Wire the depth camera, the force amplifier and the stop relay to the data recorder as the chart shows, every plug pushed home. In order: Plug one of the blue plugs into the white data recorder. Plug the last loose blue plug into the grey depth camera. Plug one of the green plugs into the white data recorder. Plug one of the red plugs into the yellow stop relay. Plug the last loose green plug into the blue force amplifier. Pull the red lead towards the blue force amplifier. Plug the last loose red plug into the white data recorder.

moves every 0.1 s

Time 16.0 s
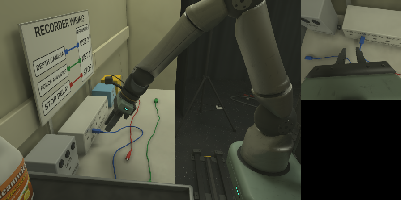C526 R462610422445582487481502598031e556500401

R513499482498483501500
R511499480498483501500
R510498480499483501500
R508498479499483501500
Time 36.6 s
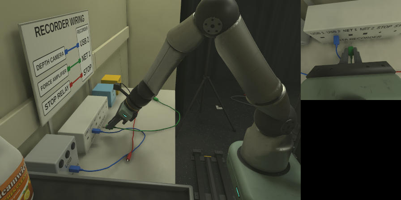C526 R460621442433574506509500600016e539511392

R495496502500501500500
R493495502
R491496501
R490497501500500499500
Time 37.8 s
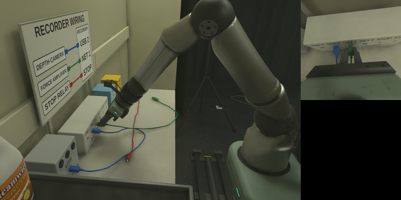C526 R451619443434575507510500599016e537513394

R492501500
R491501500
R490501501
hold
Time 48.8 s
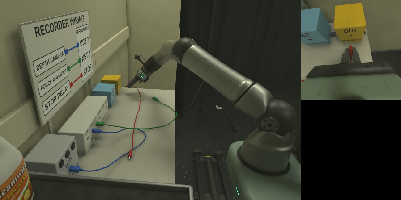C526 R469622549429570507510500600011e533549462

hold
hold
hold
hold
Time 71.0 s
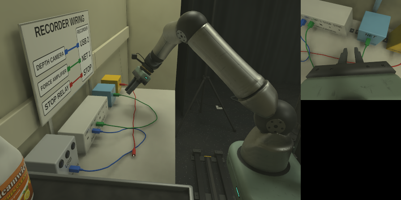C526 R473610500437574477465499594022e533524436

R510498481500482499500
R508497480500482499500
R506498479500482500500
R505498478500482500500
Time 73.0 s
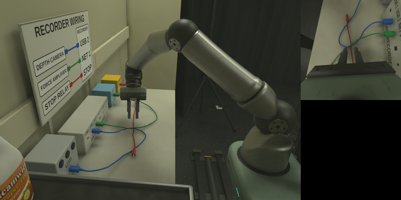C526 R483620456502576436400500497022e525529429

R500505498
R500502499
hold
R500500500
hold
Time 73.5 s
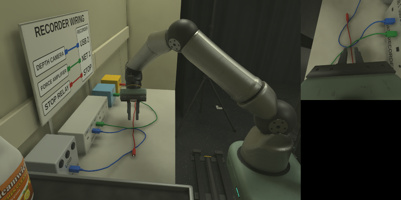C526 R483621455503577436400500496022e525529428

hold
hold
R500505501
R500510503
R500514503
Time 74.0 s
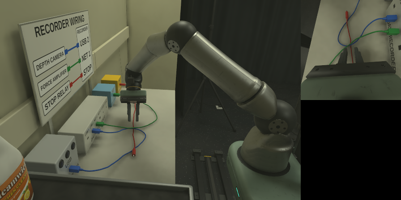C526 R483624456503577436400500496022e524531429

R500515502
R499515501e493511502
R500513501
R500507500
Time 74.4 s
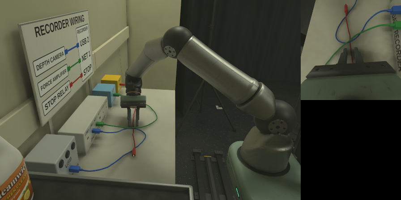C526 R483630456503577436400500496022e522535430

R500503500
hold
hold
hold
R500500500500500500478
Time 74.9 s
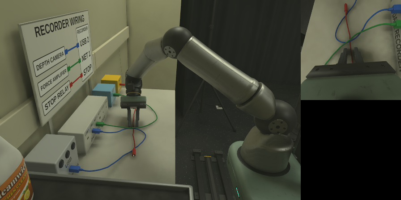C526 R483631456503577436400500496022e522535430

hold
hold
hold
hold
hold
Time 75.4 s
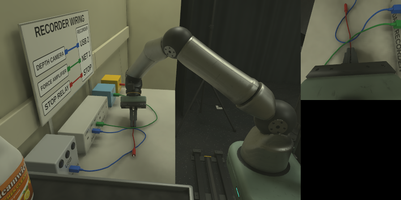C526 R483631456503577436400500496002e522535430

R499499508500501500500
R498499517500502500500
R498498522500503500500
R498497524500504500500
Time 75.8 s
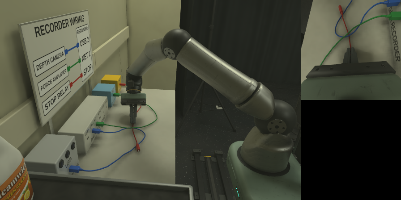C526 R482630464500577436400500500002e522537435

R498498526500504500500
R498498527500504500500e500512517
R499497528500504500500e501512517
R500498528500504500500e503513518
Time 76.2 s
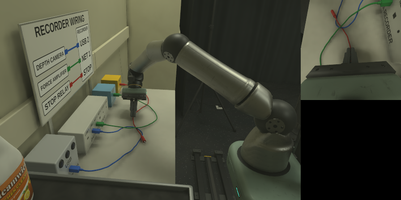C526 R482629476497577436400500506002e523542442

R500498528500504501500e504513519
R500497528500504501500
R501497529500504500500
R501498529500503500500
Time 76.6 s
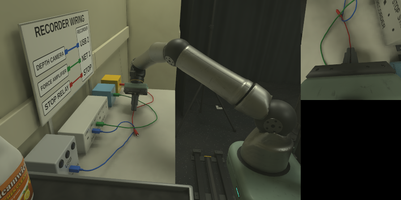C526 R482628489493577436401500511001e525548451

R501497530500503500500
R501497529500504500500
R501498524
R501499518500502500500
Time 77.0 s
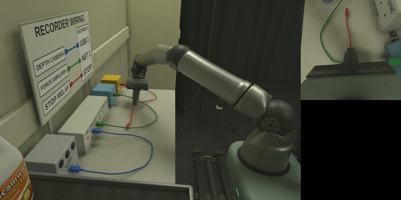C526 R482626500490577437401500515001e529555461

R500500510
R500500503
hold
hold
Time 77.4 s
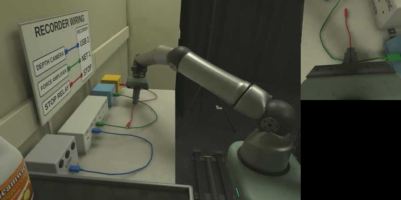C526 R482626502490577437401500516001e530557463

hold
hold
R500500500500500500529
hold
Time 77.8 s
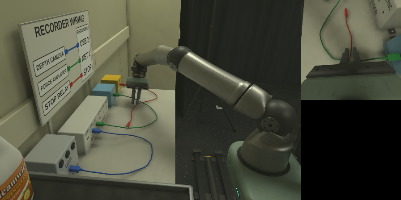C526 R482626502490577437401500516028e530557463

hold
hold
hold
hold
R499497493
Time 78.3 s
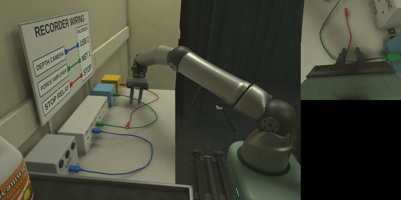C526 R482626502490577437401500516030e530557463

R498493485e493486486
R497490475499499501500e491480479
R496489468499498501500
R496490463499498500500
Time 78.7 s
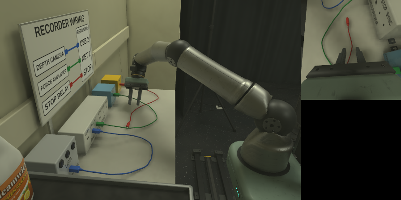C526 R481623492490576436401499515030e527548454

R496492461499498499500
R495496462499498500500
R495498462499498500500e495483474
R496500464499498500500e495486475
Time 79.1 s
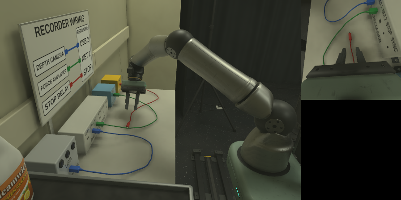C526 R479620475492575434401500512030e525538442

R496500467499498500500e497488479
R497500478
R498500489
R500500495
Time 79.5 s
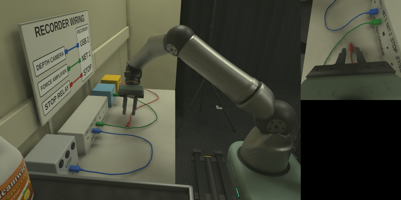C526 R478621464493574434401500511030e524535435

hold
hold
hold
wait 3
R499505495
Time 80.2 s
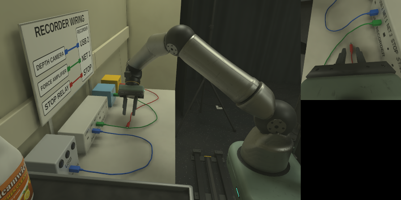C526 R478621464493574434401500511030e524534435

R498510491
R498513490500501500500
R499515491
R500516494
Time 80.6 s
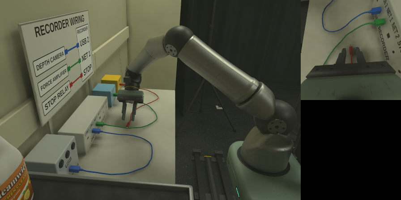C526 R477626460492574434401500512030e523535434

R500514497
R500508499
R500503499
R500501500
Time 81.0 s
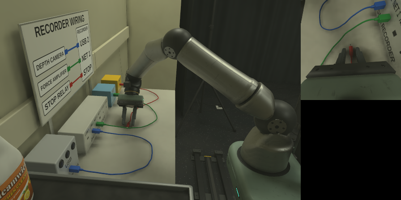C526 R477630459492574434401500512030e522537434

hold
hold
hold
R500500500500500500470
hold
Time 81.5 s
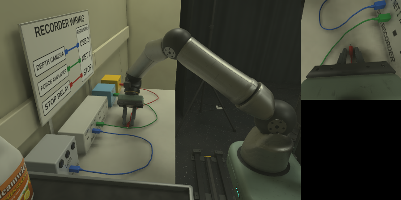C526 R477630459492574434401500512026e522537434

hold
hold
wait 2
R500491500500501500500
R499483500500502500500e503491494
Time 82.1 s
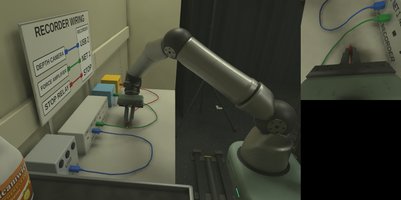C526 R477629459492574433401500512011e523536434

R497483501500508500500
R495489501500513500500
R494494501500516500500
R494497502500517500500
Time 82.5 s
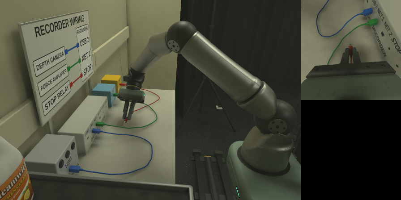C526 R475623459480574436404500530011e525530431

R494498503500517500500
R494499503500518500500
R494499502500518500500e504490490
R494498503500518500500
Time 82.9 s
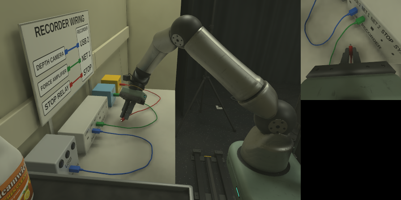C526 R473623460465574442414500552011e528526428

R493498503500517500500
R495499503501517500500
R495499503501518500500
R495498503500518500500
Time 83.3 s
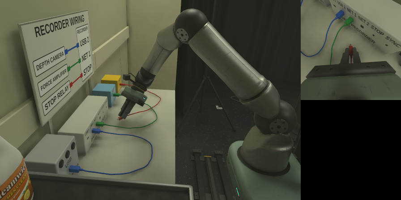C526 R470622461450574456434500575011e531521424

R495499504500517500500
R495499503500517500500
R494498503500517500500e504493487
R495498504500517500500e503494486
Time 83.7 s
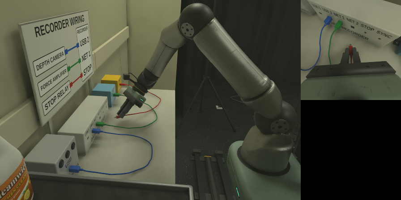C526 R468621463441574469454500589011e533518420

R495499503500516500500
R496499504501516500500
R496500504501516500500
R495500503500515500500
